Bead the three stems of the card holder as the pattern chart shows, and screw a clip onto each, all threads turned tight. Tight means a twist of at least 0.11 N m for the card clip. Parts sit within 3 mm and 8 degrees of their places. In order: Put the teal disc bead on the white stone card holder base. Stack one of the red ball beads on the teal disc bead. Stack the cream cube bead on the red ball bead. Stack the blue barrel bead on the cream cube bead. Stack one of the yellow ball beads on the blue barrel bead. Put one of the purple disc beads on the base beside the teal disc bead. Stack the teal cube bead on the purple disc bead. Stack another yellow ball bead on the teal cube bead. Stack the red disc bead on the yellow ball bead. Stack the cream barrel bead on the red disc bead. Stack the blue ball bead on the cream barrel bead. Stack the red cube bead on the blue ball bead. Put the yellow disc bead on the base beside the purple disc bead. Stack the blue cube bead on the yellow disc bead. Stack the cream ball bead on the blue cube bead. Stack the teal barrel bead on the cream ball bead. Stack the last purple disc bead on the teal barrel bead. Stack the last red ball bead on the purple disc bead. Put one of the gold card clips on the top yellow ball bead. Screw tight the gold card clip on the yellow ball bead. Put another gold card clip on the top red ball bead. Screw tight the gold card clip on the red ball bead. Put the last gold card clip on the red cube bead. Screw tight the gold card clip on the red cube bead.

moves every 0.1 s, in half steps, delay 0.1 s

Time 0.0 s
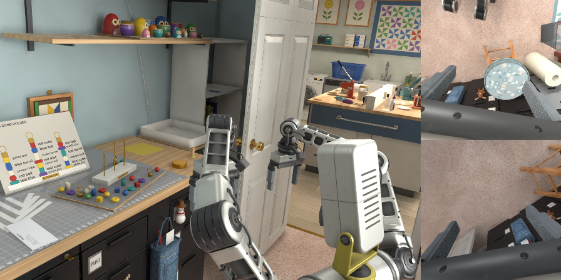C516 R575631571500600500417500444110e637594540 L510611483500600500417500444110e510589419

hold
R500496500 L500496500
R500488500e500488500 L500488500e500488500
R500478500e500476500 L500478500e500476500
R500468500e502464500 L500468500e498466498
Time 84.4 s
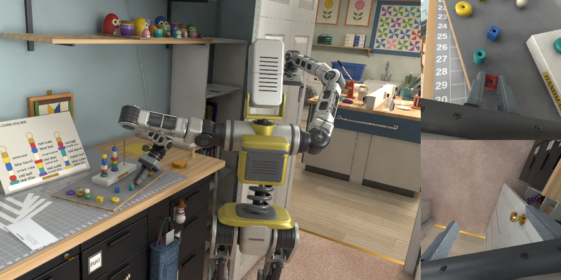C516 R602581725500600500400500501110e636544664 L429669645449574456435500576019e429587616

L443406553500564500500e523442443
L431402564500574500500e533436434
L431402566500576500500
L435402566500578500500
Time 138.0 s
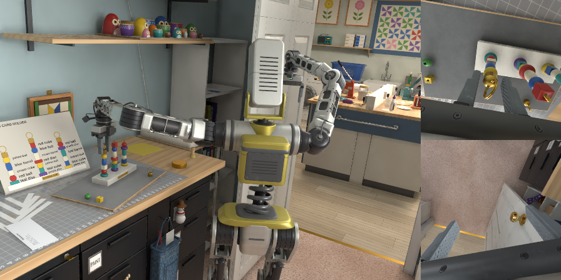C516 R602581725500600500400500501110e636544664 L393639654500600500537500593036e435583596

L500500500500390500500
L500500500500388500500e503482504
L500500500500386500500
L500500500500386500500
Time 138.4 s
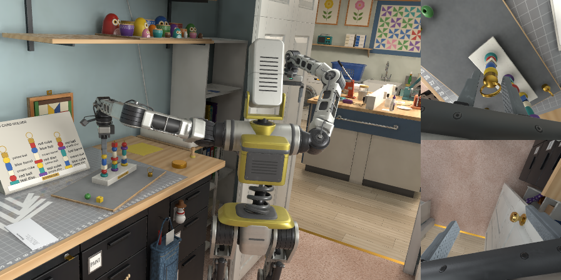C516 R602581725500600500400500501110e636544664 L393639654500600500460500592036e435580596

L500500500500386500500
L500500500500386500500
L500500500500386500500
L500500500500386500500
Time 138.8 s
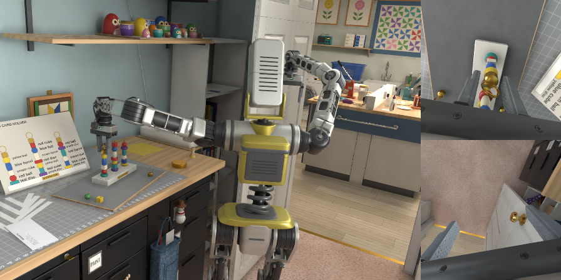C516 R602581725500600500400500501110e636544664 L393639654500600500405500532036e436577597

L500500500500386500500
L500500500500386500500
L500500500500386500500
L500500500500386500500
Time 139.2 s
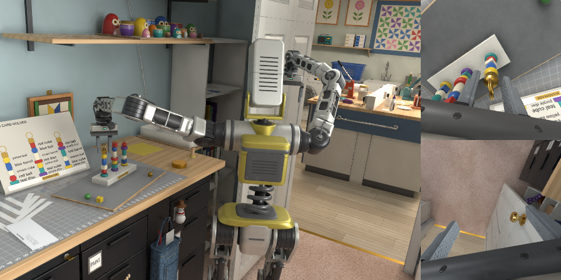C516 R602581725500600500400500501110e636544664 L393639654500600500408500461036e437574598

L500498500500386500500e507476511
L500498500500386500500
L500500500500386500500
L500500500500386500500
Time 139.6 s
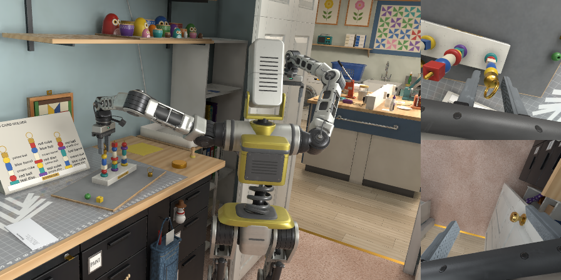C516 R603581725500600500400500501110e636544664 L393639654500600500477500403036e438570600

L500500500500386500500
L500500500500386500500
L500500500500386500500e510472519
L498500500500386500500
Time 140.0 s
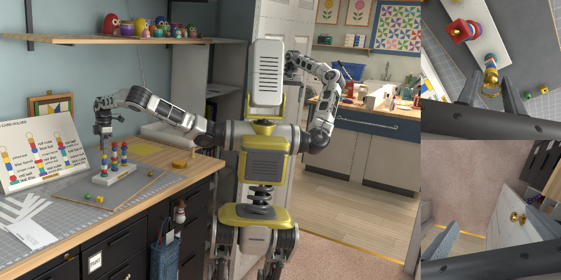C516 R602581725500600500400500501110e636544664 L393639654500600500557500418036e439566602

L498500500500386500500
L500500500500386500500
L500500498500386502500
L500500500500386502500e514470530
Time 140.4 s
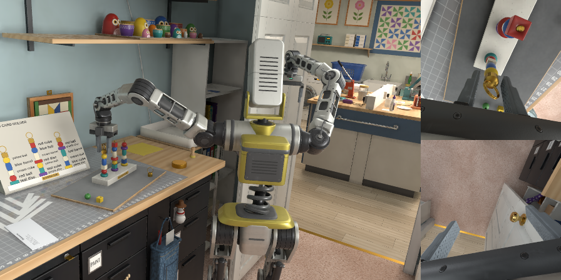C516 R602581725500600500400500501110e636544664 L392639654500600500599500488036e441560607

L500500500500386500500
L500500500500394500500
L500500500500432500500
hold
